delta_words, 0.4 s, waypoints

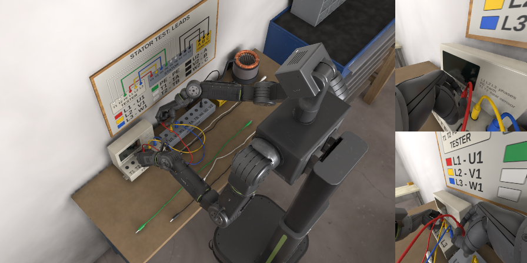R -136 1390 895, -18 70 -69, -97 -1 25, 0, tips 18 30 90, 15 48 92, 5 38 53, -8 36 47, -19 35 42. L -227 1471 812, -20 69 69, 96 0 28, 2, tips 15 -28 90, 16 -47 91, 6 -38 53, -9 -36 47, -18 -35 42. Base. Camera 2383, 0 85 53, 100 -1 0

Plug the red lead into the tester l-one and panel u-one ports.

R left 2 down 1 away 1 tipaway 0t498521486i505479482m500500500r500499501l500500500 L left 1 up 2 tipaway 0 open 3t500502500i500498500m500500500r501500500l500500500 B500500500
